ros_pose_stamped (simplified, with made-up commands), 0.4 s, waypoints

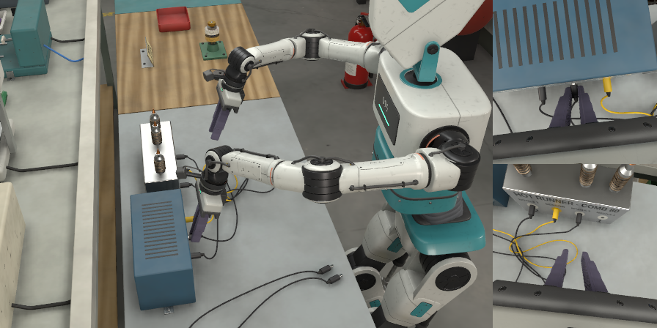R 578 -282 929, 34 4 -94, 11 -99 0, 29. L 648 86 857, 30 3 -95, 11 -99 0, 14. Base. Camera 591 1292 2052, -5 -78 -62, -100 8 -1
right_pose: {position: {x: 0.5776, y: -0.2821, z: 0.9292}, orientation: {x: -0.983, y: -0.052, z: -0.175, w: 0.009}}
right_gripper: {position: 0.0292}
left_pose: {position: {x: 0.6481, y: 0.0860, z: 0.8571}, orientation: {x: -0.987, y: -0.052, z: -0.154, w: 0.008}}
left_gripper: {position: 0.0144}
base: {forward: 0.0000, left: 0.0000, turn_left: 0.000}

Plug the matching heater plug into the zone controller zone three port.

right_pose: {position: {x: 0.5802, y: -0.2820, z: 0.9278}, orientation: {x: -0.984, y: -0.050, z: -0.174, w: 0.006}}
right_gripper: {position: 0.0300}
left_pose: {position: {x: 0.6497, y: 0.0859, z: 0.8588}, orientation: {x: -0.984, y: -0.047, z: -0.173, w: 0.010}}
left_gripper: {position: 0.0002}
base: {forward: 0.0004, left: 0.0000, turn_left: 0.000}
